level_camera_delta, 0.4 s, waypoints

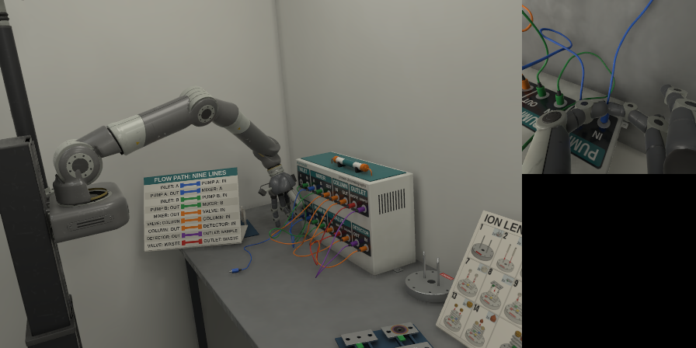R 64 612 1704, 29 93 -21, -48 34 81, 0, tips 0 -14 160, 30 95 176, 0 6 162, -30 95 176. Base. Camera 689, -3 25 97, 99 11 0

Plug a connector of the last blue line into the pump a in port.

R515491510501499498501t500524482i500501500m500466471r500500500 B500500500
